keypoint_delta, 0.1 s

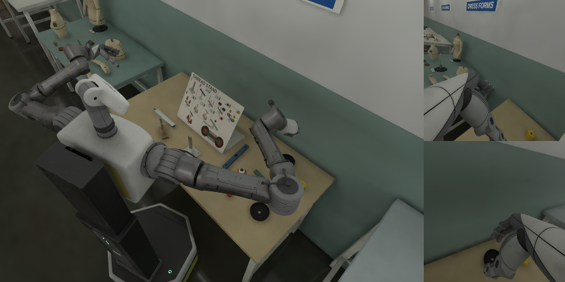R 338 933 845, -7 90 43, 100 8 -1, 57, tips 13 14 134, 26 87 136, 6 87 135, -11 43 72. L -514 795 1255, 74 64 20, 26 0 -97, 104, tips 9 10 133, 25 -112 135, 6 -113 135, -11 -113 131. Base. Camera 1192, 0 77 64, 100 0 0

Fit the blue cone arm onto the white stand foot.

R500500500496500500505501500t499500500i500500500m500500500r500500500 L501500500499500500499500500m500500500 B504542482
